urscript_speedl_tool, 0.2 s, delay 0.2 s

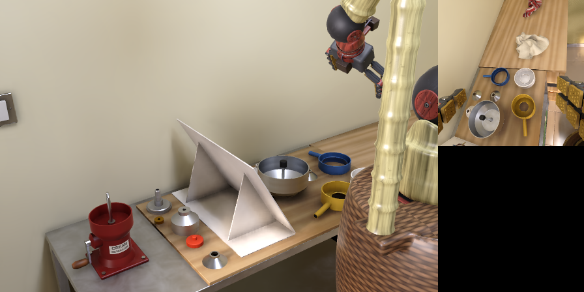R 359 420 1281, 33 68 66, 71 28 -64, 132. Camera 1656, -1 43 90, 100 3 0

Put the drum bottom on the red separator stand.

speedl(in_tool([-0.060, 0.023, 0.060, 0.00, 0.00, 0.00]), a=5)
rq_move(0)
